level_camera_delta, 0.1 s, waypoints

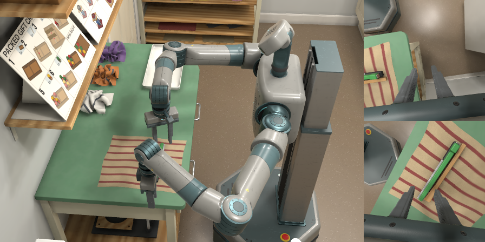R -100 1317 1265, 0 100 0, -95 0 -30, 50. L -129 1309 962, 0 100 -1, -10 -1 -100, 36. Base. Camera 2195, -1 69 73, 100 2 0

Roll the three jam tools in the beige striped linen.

R516501528500472500500 L520503519501500500500 B500500500
